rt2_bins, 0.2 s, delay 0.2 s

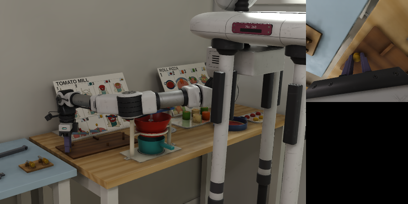R 744 382 23, 0 1 -100, 74 -67 -1, 21. Base. Camera -654 1184 622, 71 -66 -24, -68 -74 1

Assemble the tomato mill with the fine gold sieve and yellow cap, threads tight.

0 112 107 149 128 127 113 254 128 128 128
